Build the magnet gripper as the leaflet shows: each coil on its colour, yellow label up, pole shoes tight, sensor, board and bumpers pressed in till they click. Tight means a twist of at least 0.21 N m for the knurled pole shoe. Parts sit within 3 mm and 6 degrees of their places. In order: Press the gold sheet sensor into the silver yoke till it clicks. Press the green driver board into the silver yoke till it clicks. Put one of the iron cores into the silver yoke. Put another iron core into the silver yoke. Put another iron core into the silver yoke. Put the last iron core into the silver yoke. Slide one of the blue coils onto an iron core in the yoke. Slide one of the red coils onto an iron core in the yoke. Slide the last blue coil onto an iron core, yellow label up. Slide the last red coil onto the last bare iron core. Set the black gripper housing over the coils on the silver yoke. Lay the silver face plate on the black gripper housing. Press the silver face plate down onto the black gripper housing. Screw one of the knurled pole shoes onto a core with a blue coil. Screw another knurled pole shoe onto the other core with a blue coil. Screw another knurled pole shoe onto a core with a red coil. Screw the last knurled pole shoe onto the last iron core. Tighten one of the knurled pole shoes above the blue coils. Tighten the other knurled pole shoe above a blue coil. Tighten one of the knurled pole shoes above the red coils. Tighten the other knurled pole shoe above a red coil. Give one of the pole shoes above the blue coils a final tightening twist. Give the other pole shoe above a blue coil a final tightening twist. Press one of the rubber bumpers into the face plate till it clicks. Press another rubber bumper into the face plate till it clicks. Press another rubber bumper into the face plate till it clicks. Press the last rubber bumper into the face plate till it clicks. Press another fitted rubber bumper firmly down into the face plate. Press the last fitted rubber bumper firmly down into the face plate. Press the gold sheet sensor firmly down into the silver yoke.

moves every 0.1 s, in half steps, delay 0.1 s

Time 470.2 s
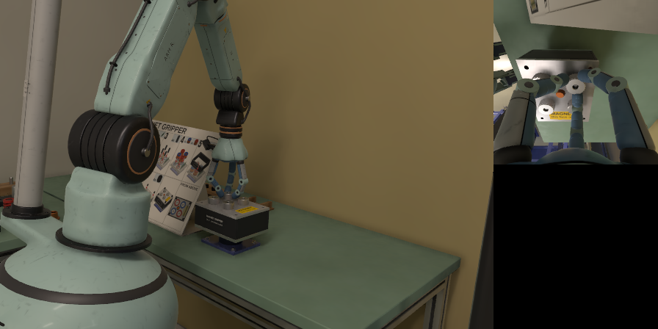C512 R496586555500600500595500531023t500481646i518502646m484513645e474459501

R501500498500500500500
hold
R501500498
Ri480498491m512489493
R500500500500500500500
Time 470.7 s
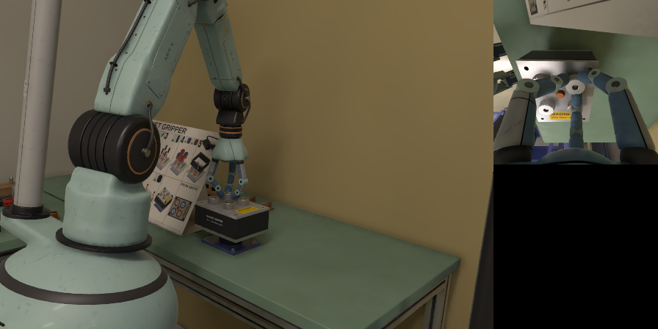C512 R496586556500600500595500530023t500481645i517503646m482512645e474459501

hold
R501500498
hold
Ri482496491m514490492
R502500497t500506498i489498496m508494497
R508500491498496499500t500501500i499500500m501499500
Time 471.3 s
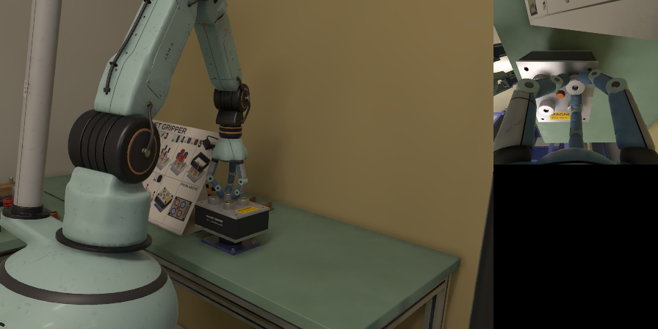C512 R496586556500600500596500530023t500481646i517503646m481512645e474459501

R510500490498494499500t500498500i501501500m498501500
R508500491498492499500t500497499i502503499m496502500
R506500494498470499500
R504498498498430499500m500500501
R501496498501400498500i496502499m501499500
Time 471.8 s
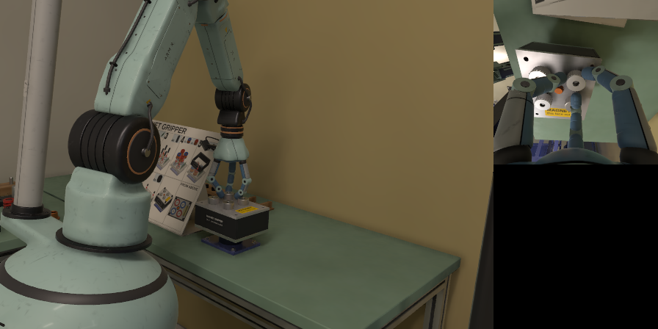C512 R497585554500600499584500554033t500477645i524506647m479513646e474459501

R500496500501388498500i495500499m502499500
R499498497498388499500i495498498
R499500497498388499500i495496498
R501500498498390499500i494495498
R501500498498388499500i494494497
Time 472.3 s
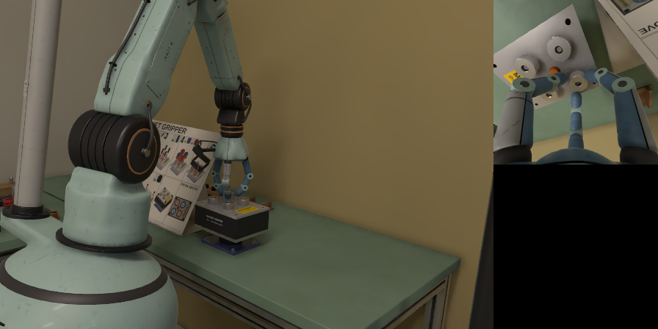C512 R497585554501600500495500600031t500477645i523509648m480512646e474458500

R501500498500390500500i493494497
R503500499500390500500i493494497
R502500501499390497500i494495497
R502500501499388497500
R500500500498390499500
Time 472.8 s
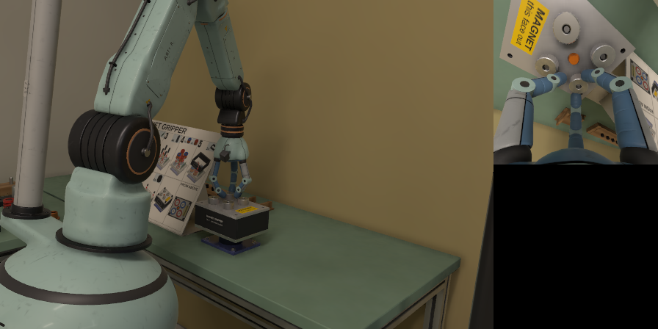C512 R497585554500600501411500545029t500477645i520504646m479512646e474458500

R500500500500390500500
R500500500500388500500i496499499
R500502500499390497500i497499500m504500499
R500504500499390497500i499500501
R501504498500390500500i500500501m505500499
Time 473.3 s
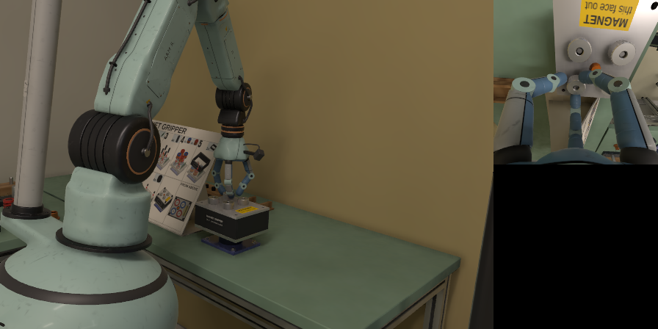C512 R497585554500600500417500445028t500477645i517503645m478513646e474458500

R501502498500410500500i500501500m506500498
R500500500500456500500i502502500m506499498
R500500500500488500500i503502501
hold
Rm504498498
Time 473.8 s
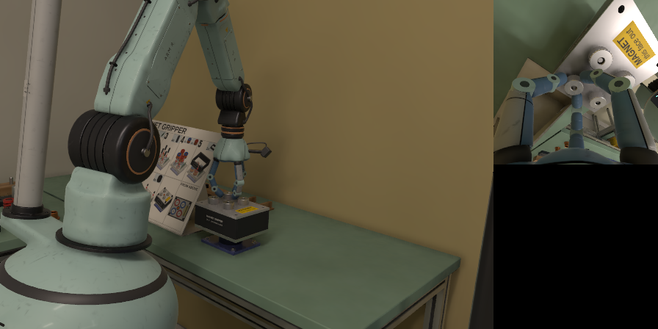C512 R497586554499600500446500416029t500477645i520505646m480514646e474459501

Rt500502501i493502500m498499500
Ri493502500m497499501
R502498501500502500500t500502501i493501500
Rt500504501i495499500
R500500500500504500500t500504500i499501499
R500500500500508500500t500502500i500501499
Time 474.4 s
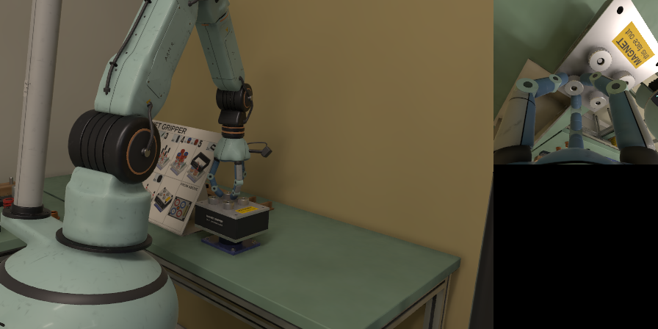C512 R497585554499600500445500417026t500480647i514507647m477514647e474458500

R498502499500528500500t500504498i492496496m507496498
R498502499500568500500t500508496i486492493m513492495
R500500500500598500500i485493493
R500500500502610501500t500509496m512491494
R501500503502612501500t500509496i484495492m513489493
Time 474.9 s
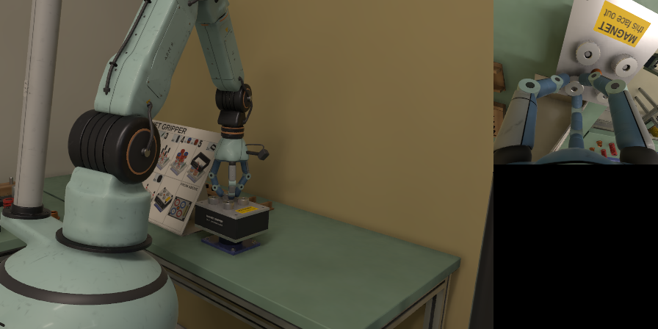C512 R497586554500600500408500460023t500482646i514505646m480515646e474458500

R502498504500610500500t500510495i482494491m514487492
R504498505500610500500i481493490m514486491
R504500505502608501500i481494490m514485491
R507500504502610501500m513484492
R509498505502612501500
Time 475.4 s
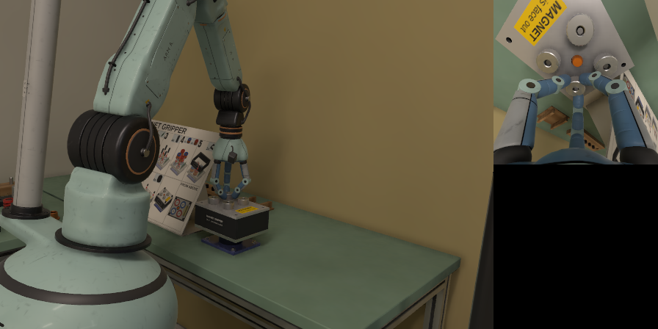C512 R496586554500600500419500559022t500483645i514506647m481516646e474458500

R509498505502610501500m512483492
R510498503500612500500i479495489
R511500501500612500500
R513500501501612498500t500509496i479491490m512487493
R513498498501612498500
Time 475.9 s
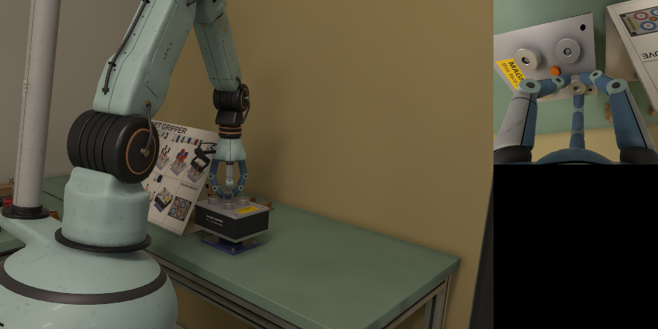C512 R495586554500600500500500600023t500483645i516506647m483516646e474458501

R512500500500610500500i477494489
R510500499500610500500t500510495i474498488m509489494
R508500498500610500500i473501488m507490495
R508500498500590500500
R509500496500546500500
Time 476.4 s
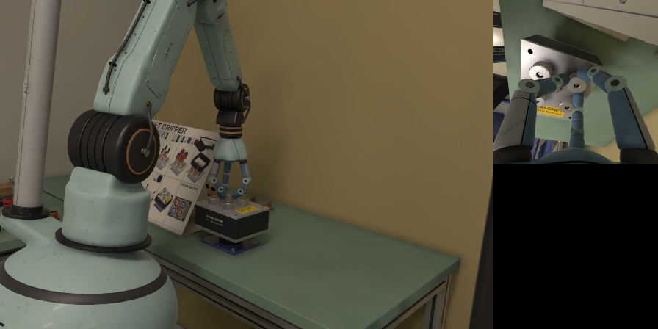C512 R496586555500600500591500542023t500481646i520499647m485512645e474459501

R507500495501512498500t500513494i473502489
hold
hold
R503500499500500500500
Ri473503489
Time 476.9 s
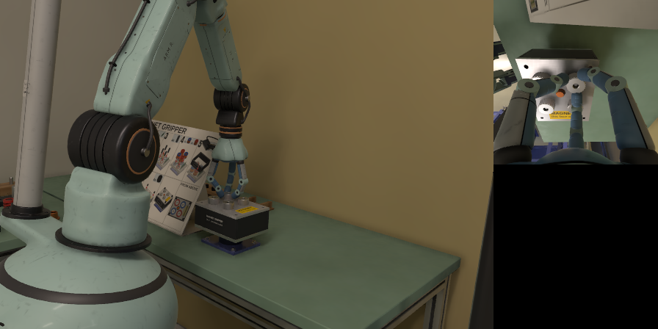C512 R496586555500600500595500531023t500481646i519500647m483511645e474459501

hold
R505500496
R506500494t500508497i484497494m508496497
R508500493t500502499i496499499m503499499
R511500493498496499500t500498500i501500500m499501500
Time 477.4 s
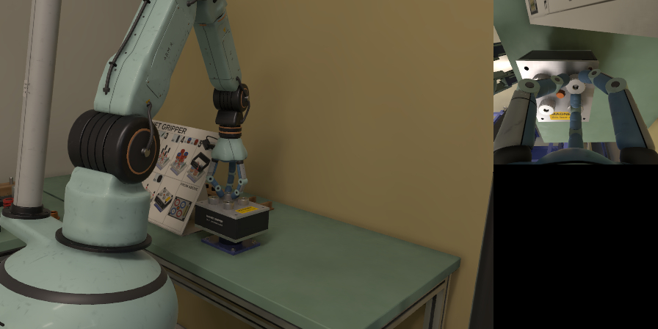C512 R496586555500600500595500530023t500481646i518503647m481511645e474459501

R509500492498492499500t500497499i502502499m497502500
R506500494498478499500t500498499i501504499m496503500
R504498498498440499500m499501500
R503496499498404499500t500499500m501499500
R503498499500390500500
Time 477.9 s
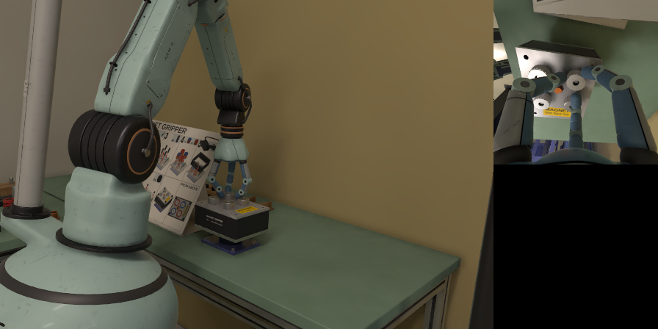C512 R497585554501600500581500558033t500476646i525505648m479513645e474458500

R501500498500388500500t500501500i496499499
R499500497498388499500t500501500
R500500500499388497500i495496498m501500500
R500500500501390498500i494495498
R501500498498388499500
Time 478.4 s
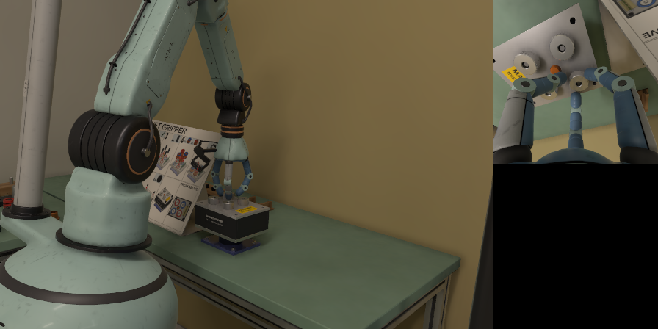C512 R497585554501600500500500600032t500477646i525508648m481511645e474458500

R503500499498388499500i494496497
R502500501498388499500i495496497
R502500501500390500500
R500500500500390500500
R500500500501392498500i497499499
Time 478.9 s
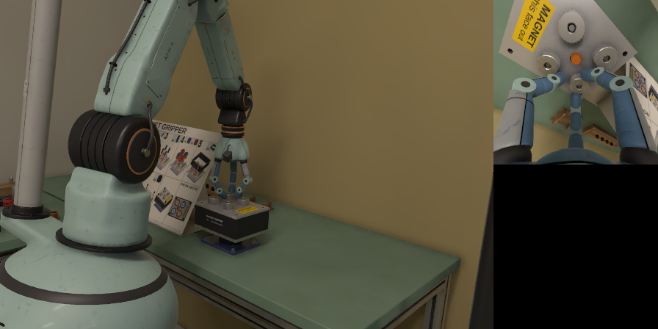C512 R497585554500600500408499539029t500477646i521503646m479511645e474458500

R500500500499388497500i498499500
R498502499499388497500i499500501m504500499
R499504497498388499500i501501501m505500499
R499504497498388499500i502502501m506500498
R501502498500404500500i503502501m507500498
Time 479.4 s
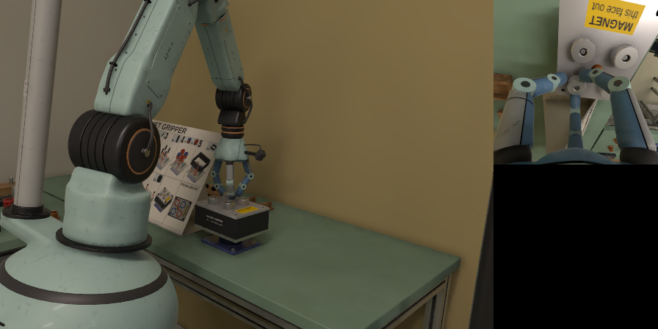C512 R497586555500600500415500448029t500477646i519503646m477512646e474459501

R501500498500444500500
Rm507499498
Rm508498498
hold
Rt500503501i492503500m500500501
Rm498500501
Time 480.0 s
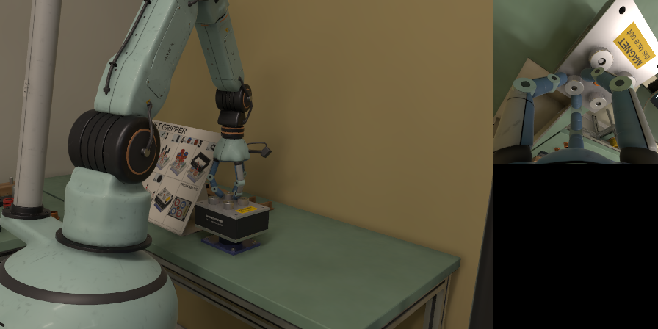C512 R497586554500600500446500416030t500477646i522505647m479513646e474459501

Rt500503501i492502500
R503500499500504500500t500505500i494499500
R500500500500506500500t500501500i495498500
R500500500500506500500t500504499i495498498m506496498
R500502500500520500500t500507496i490495494m512493495
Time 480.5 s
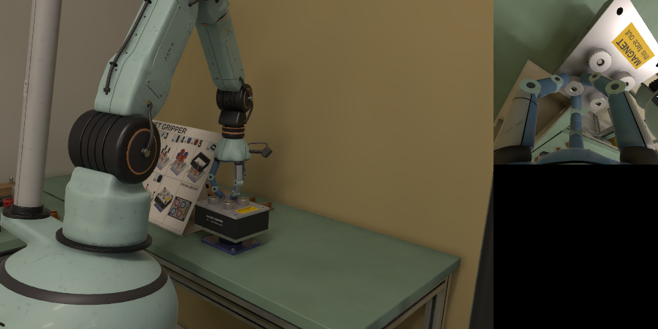C512 R497586554500600500444500417025t500481647i514507648m477514647e474459501

R500502500500560500500t500510495i488494492m514491494
R499500502502596501500
R499500502502610501500i487495493m513489494
R501500503500610500500t500509496i484494492m514487493
R502500504500610500500t500510495i482494490m515485491
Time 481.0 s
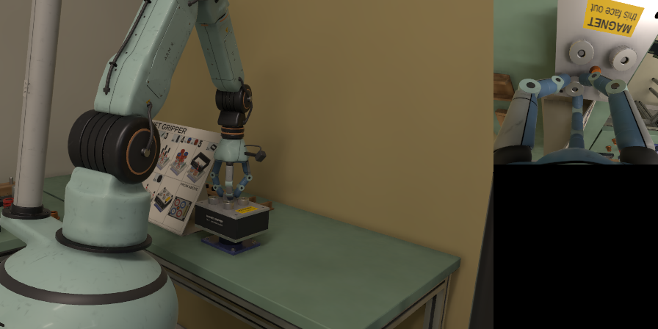C512 R497586554500600500403500476022t500483646i514506646m480515646e474459501

R504500505502610501500
R506498506502612501500m514484492
R506498506500610500500t500509496i481494490m513484492
R509498505500610500500m512482492
R509498505503610499500i480494490
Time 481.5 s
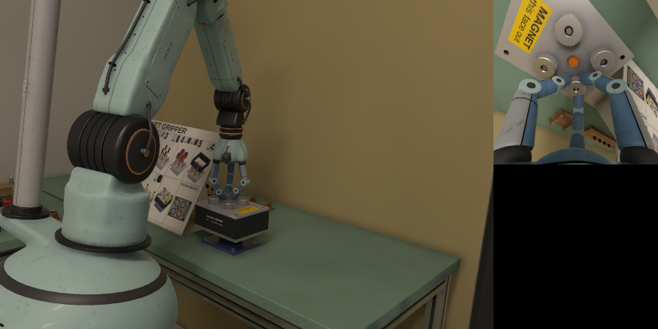C512 R496586554500600499430500571022t500484645i515507647m481516646e474459501

R511500504503612499500
R512500502502612501500t500510495i480492490m513487493
R512500502500612500500
R511500501500612500500
R511500501500610500500i475499489m510489494
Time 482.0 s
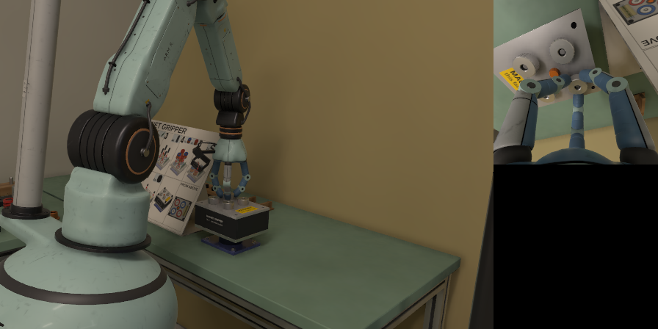C512 R496586554500600500517500599022t500484645i520502647m484514645e474459501

R509500500500610500500
R509500500501612498500i473502489m507490495
R510500499501598498500
R511500497500556500500
R511500497i473503489
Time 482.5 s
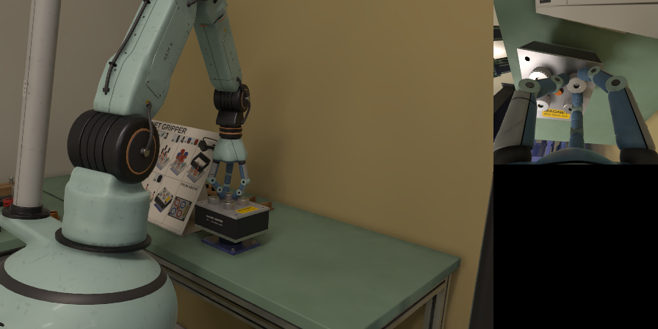C512 R496586555500600500594500535023t500481646i520500647m485512645e474459501

hold
hold
R503500499500500500500
Rt501514494i473504490m509492495
hold
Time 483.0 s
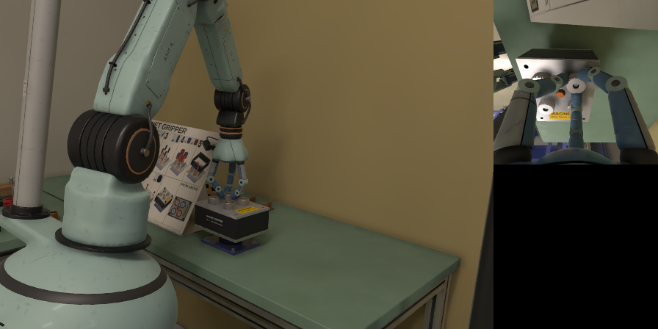C512 R496586555499600500595501531023t500481646i519502647m482511645e474459501

hold
R510500494t501510496i482497492m509495496
R513500493501498498500t500503499i494500498m504498499
R513500493501494498500t500499500i501500500m499501500
R510500494498484499500t500498499i502503500m497502500
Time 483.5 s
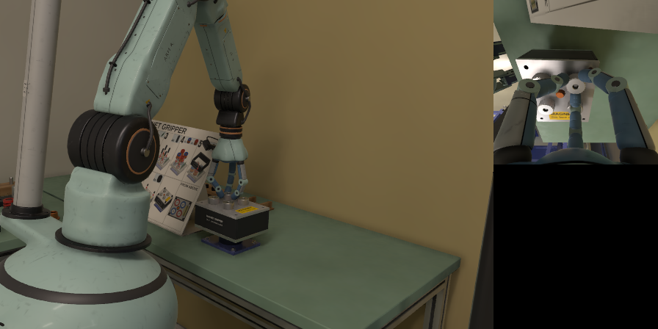C512 R496586555500600500595500532025t500479647i520501647m482510646e474459501

R507498495498448499500t500497499i502504500m495504500
R504496498499410497500t500499499m498502500
R503496499501392498500i498502499m501500500
R500498500500390500500m501499500
R500500500498390499500i497499498m501499500
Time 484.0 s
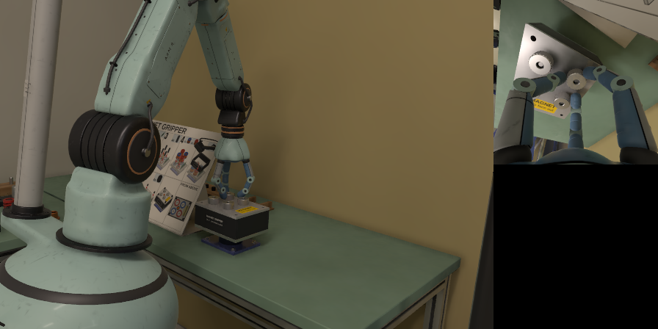C512 R497585554500600500553499585033t500476646i525507648m479512646e474458500

R501500498499390497500
R501500498500390500500i496497498
R501500498500388500500
R502500501500390500500i495496498
R502500501499390497500
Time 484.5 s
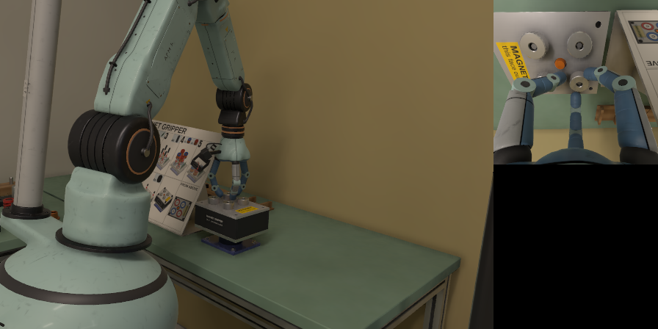C512 R497585554499600501453499588032t500476646i524506647m480512646e474458500

R502500501499390497500
R500500500500390500500i496498499
R500500500500390500500
R500500500498388499500
R500502500499390497500i501501501
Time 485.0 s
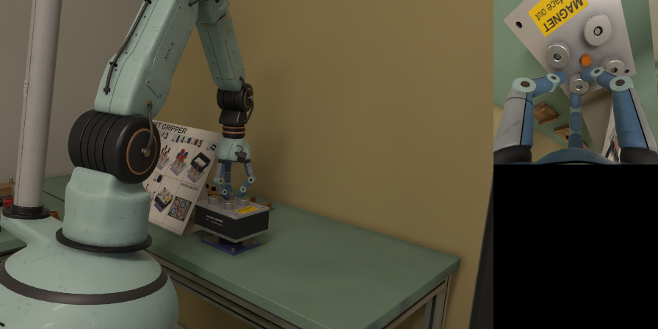C512 R498585555499600500400499503030t500476646i520504646m478511646e474459501

R498504499501390498500i503502501m503500499
R499504497500390500500m504500499
R501502498498398499500m505501499
R501500498498438499500m506500499
R500500500500478500500m507500499
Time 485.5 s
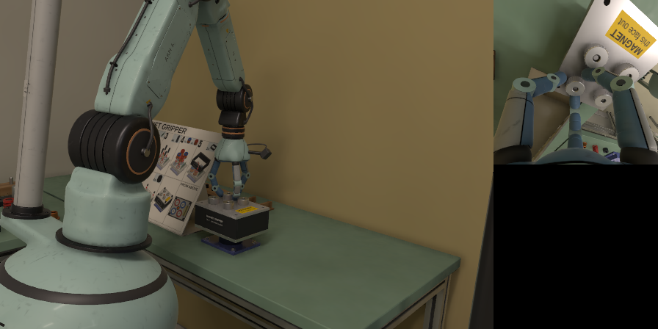C512 R497586555500600499442499419032t500476646i522506646m477512646e474459501

hold
Rm506499498
Rt500504500i493503500m502500499
Rm500499500
Rt500504500i493502500
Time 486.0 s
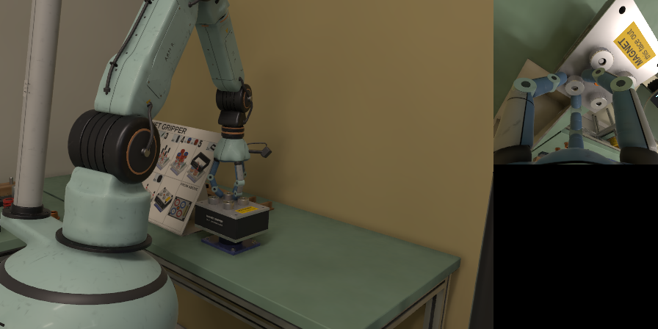C512 R497586555500600499445499416028t500479646i518508646m478513646e474459501

R503500499500504500500t500504500i495499500m500499500
R503500499500506500500t500504500i496498500
R500502500500506500500t500499500i496498500m501500500
R500502500500514500500t500502499i496498498m505497498
R500500500500550500500t500508496i490495494m512493495
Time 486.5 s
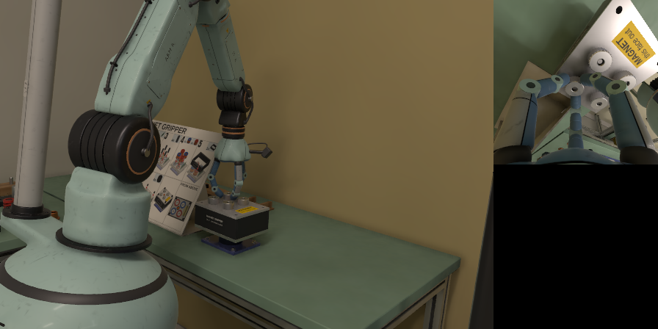C512 R497586554499600499442499419026t500480647i514508647m477514647e475459501

R500500500500586500500t500511495i486493492m515491493
R501500503502602501500i486493492m515489493
R501500503502604501500t500510496i484493491m516487492
R502500504500606500500t500511495i481492489m517484491
R502500504500606500500t500511495i480492488m517483490
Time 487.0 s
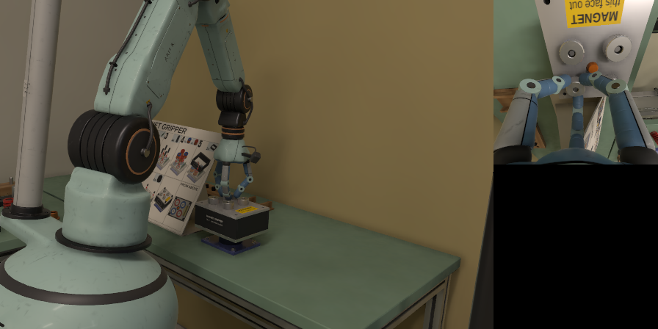C512 R497586554499600500401499488022t500484645i514506646m480516646e475459501

R504500505502606501500i479493488
R506498506502604501500i479494489m516482490
R508498507500604500500
R508500507501606498500i478495488m514481490
R509500505503608499500
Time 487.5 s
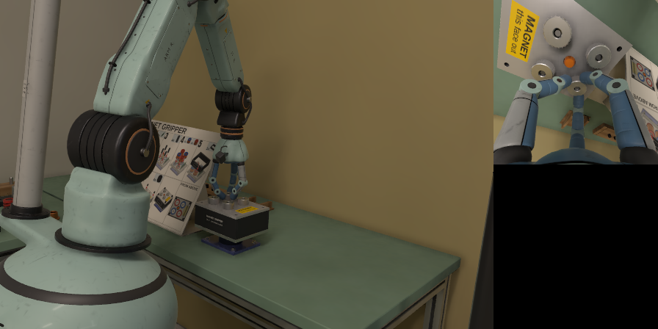C512 R496586554499600500444500583022t500485645i517505647m482516646e474459501

R510500506502606501500i475497488m512481491
R511500504502606501500
R511500504501604498500t500511494i477492488m515486491
R512500502501606498500
R513500501500606500500
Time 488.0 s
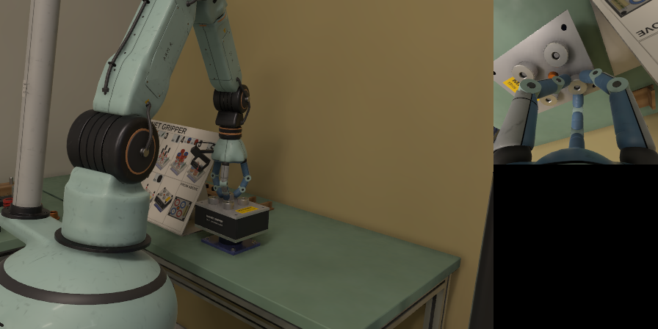C512 R496586554500600500529500596022t500483645i519503646m484515645e474459501

R512500500502606501500t500513493i475497488m511486492
R511500501503602499500i473500489m509487494
R511500501501582498500
R510500499500556500500
R511500497500530500500i473503489m509489494
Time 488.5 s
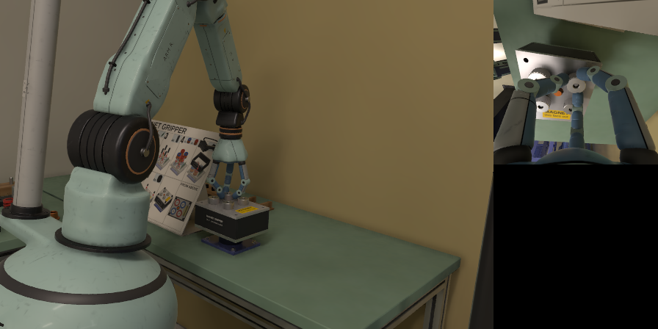C512 R496586555500600500593500536023t500480646i520498646m485512645e474459501

hold
Rt500516493i475499489m512490493
hold
R503500499500500500500
hold
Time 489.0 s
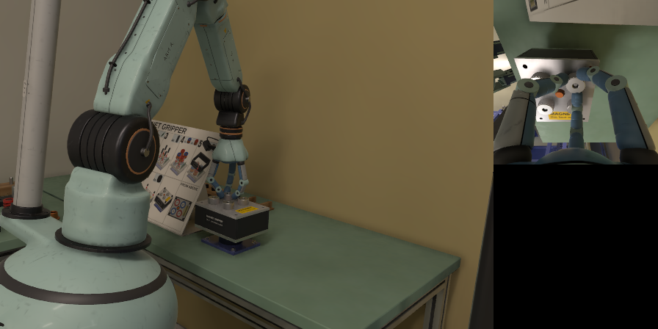C512 R496586555500600500595500531023t500480646i520498646m485512645e474459501

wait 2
R500500500500500500500
Rm513489492
R503500499
Rt500514494i477497489m515488491
R500500500
hold
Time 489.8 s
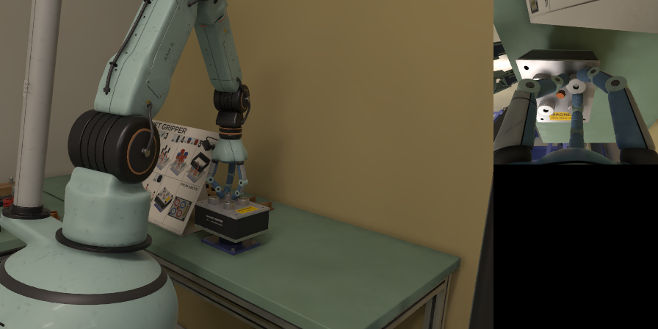C512 R496586555500600500595500531022t500482646i519500646m484513645e474459501

hold
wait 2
R508500498t500507497i487497495m508493496
R514500496501498498500t500501500i499500500m501499500
R511500497499494497500t500499500i501502500m498501500
R508500498498486499500t500498499i502504499m496503500
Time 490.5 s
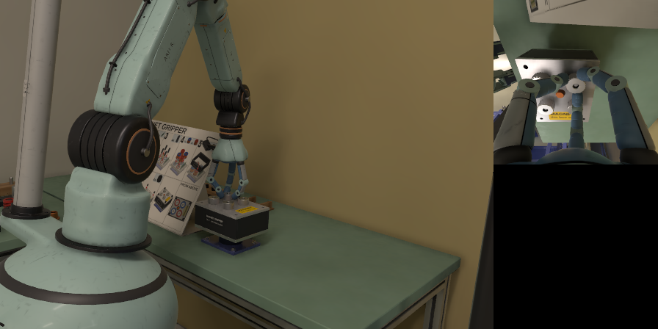C512 R496586555500600501595500532024t500480647i520499646m484512645e474459501

R507498499500448500500t500498498i502504499m495504500
R504496498501410498500t500500499m499502501
R501498498499394497500t500501499i500502500m501500500
R500498500498390499500
R500500500498390499500i497499500
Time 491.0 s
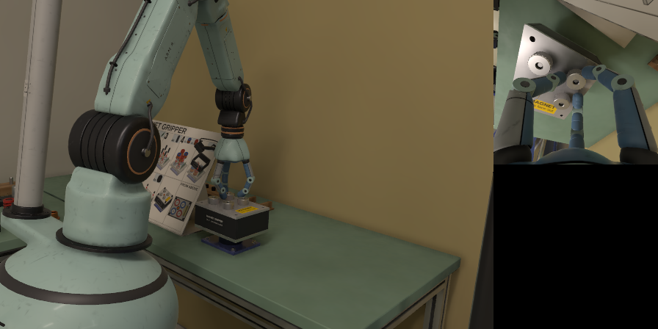C512 R497586555501600501554499584033t500476646i526504647m481515645e474459501

R501500498500390500500i497498499
R501500498500390500500
R500500500498390499500i496497498
R502502501499390497500
R502504501501392498500i496498498
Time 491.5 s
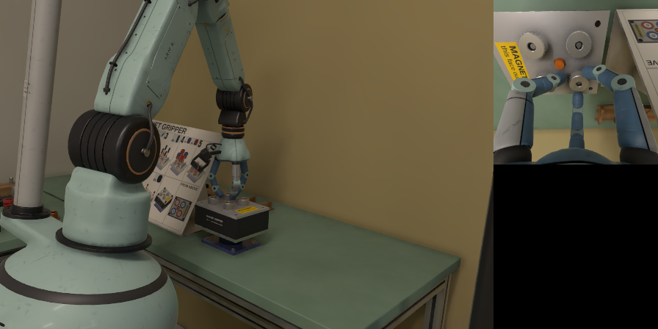C512 R497586555500600500453500589032t500477646i525503646m482515645e474459501

R500504500498392499500i496498499
R500502500498398499500
R500500500500438500500
R500500500500478500500
Ri499500500
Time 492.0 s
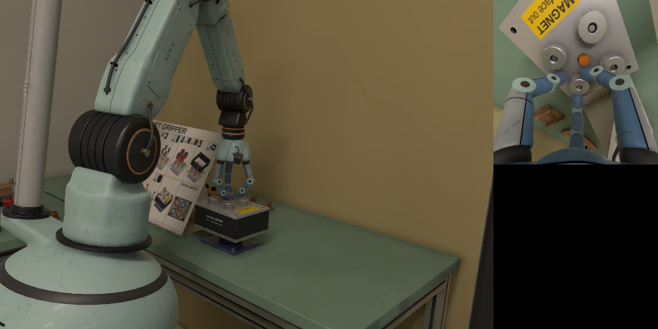C512 R497586555499600500404499529030t500477646i522502645m481514645e475459501

Rm502500500
Rt500503501i495509501m497499501
R500500500500502500500i496509501m496499501
Rt500504501
R500500500500502500500t500505500
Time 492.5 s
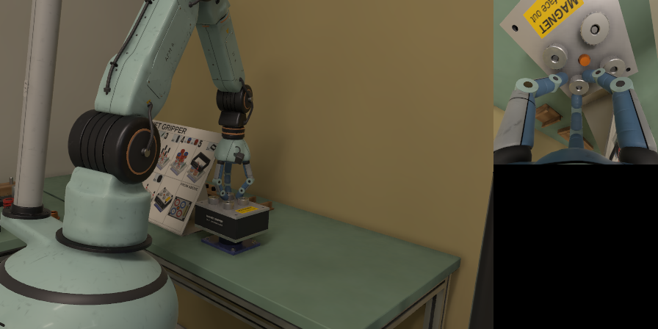C512 R497586555499600500404499529030t500479647i520509647m478513646e475459501

R500500500500504500500t500505500
R499500502500506500500t500506500
R499500502500512500500t500505500
R500500500500526500500t500501499
R500500500500540500500t500506497i490496496m507496498
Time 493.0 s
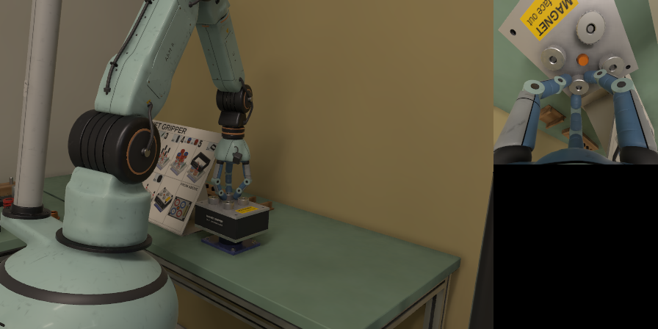C512 R497586554500600500408500540027t500485647i521510647m477513646e474459501

R499500502500548500500t500511494i483492492m514492494
R501500503502550501500t500515492i478490488m518489491
R501500503502550501500i478491488
R501498503500550500500i477492489m514492493
R500498504500550500500t500513493i477494489
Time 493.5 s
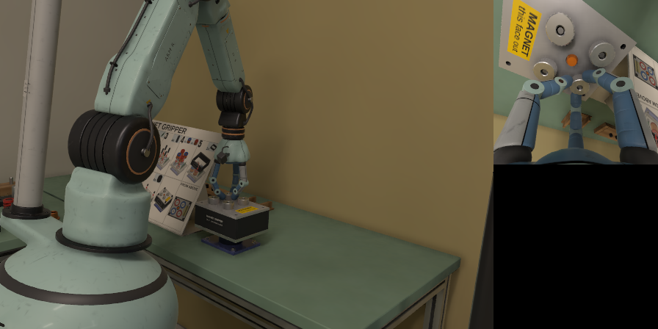C512 R497586554499600500432500573021t500487646i521507646m482511645e475459501

R500498504500550500500
R502498505503550499500
R502498505503550499500
R503498506500550500500
R505498507500550500500
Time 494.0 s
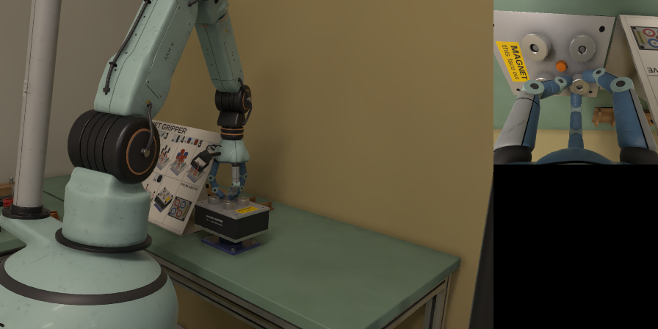C512 R497586554500600500477500597021t500486646i521507646m482511645e474459501

R505498507503550499500
R505498507503552499500i475496489m512492494
R505498507502550501500
R507498508502550501500
R508498507501550498500
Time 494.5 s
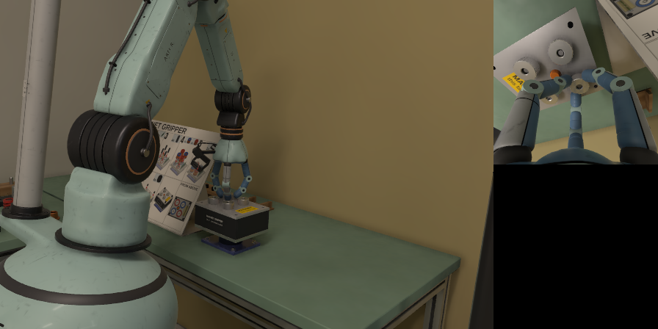C512 R496586554499600500523500597022t500485646i522506646m483510645e474459501

R508498507501550498500t501514493i474498489m511494494
R509498508503550499500
R509498508503550499500
R510498506501550498500
R510498506501550498500t501515493
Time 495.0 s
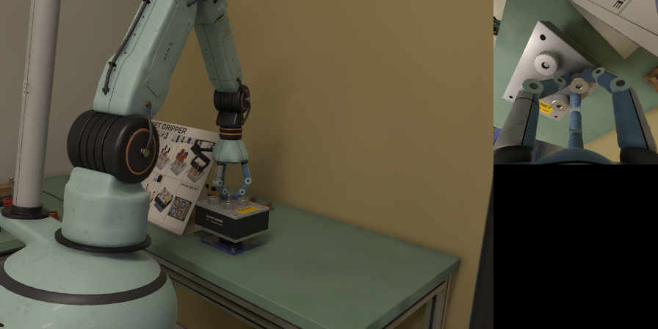C512 R496586554500600500564500577022t500485646i522506646m483510645e474459501

R512498507503552499500t501515493i474499489m510494495
R513498505503548499500t500516492i477494489m513493493
R513498505501530498500
hold
hold
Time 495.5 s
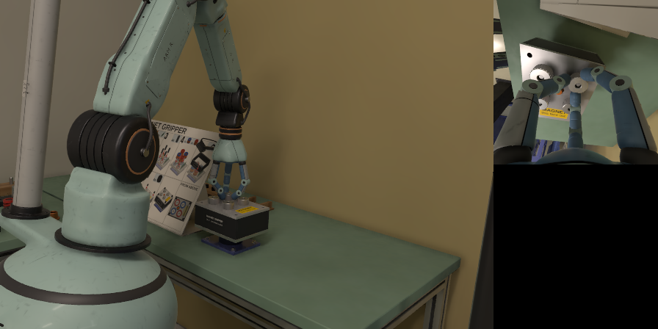C512 R496586554500600499585500552022t500483647i522503646m484509644e474459501

hold
R502500501500500500500
hold
R506500501
R506500501
R500500500500500500500
